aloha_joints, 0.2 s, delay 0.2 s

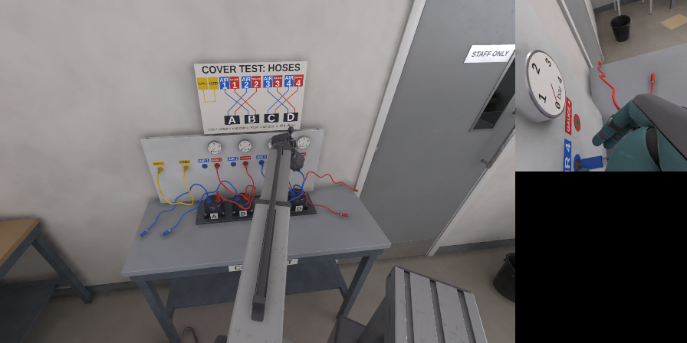R joints 73 95 234 -20 -63 123, 251 -836 1095, 47 -61 -64, -87 -19 -46, 33, tips 20 22 123, 21 67 123, 4 74 123, -12 74 119, -24 59 105. Torso joints 699. Base. Head -64 35. Camera -9 89 1696, 35 -74 -58, -90 -43 0
[1.276, 1.665, 0.234, -0.357, -1.100, 2.148, 0.36, 0.020, 0.022, 0.123, 0.021, 0.067, 0.123, 0.004, 0.074, 0.123, -0.012, 0.074, 0.119, -0.024, 0.059, 0.105, 0.699, 0.000, 0.000, 0.000, -1.123, 0.615]

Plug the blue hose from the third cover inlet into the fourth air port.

[1.308, 1.601, 0.182, -0.281, -0.810, 2.112, 0.31, 0.021, 0.026, 0.123, 0.021, 0.068, 0.122, 0.004, 0.073, 0.122, -0.012, 0.074, 0.119, -0.025, 0.066, 0.107, 0.699, 0.000, 0.000, 0.000, -1.123, 0.615]
